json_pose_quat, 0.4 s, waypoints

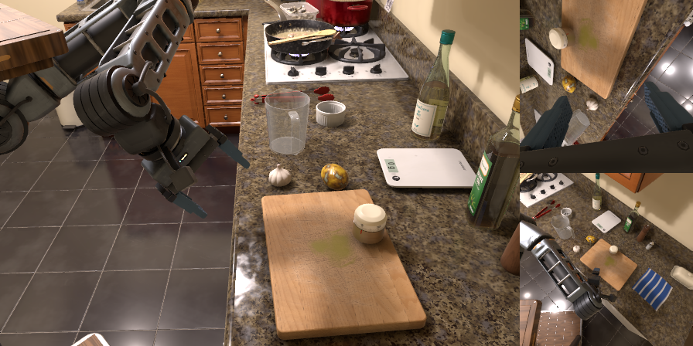R 493 -441 1134, 56 -12 -82, -81 14 -57, 94. Camera 170 -873 1530, 57 59 -58, 71 -71 -3
{"arm": {"position": [0.493, -0.441, 1.134], "rotation": [0.188, -0.610, 0.733, -0.236], "gripper": 0.094}}

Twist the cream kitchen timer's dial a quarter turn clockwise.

{"arm": {"position": [0.563, -0.496, 1.107], "rotation": [0.158, -0.763, 0.499, -0.379]}}
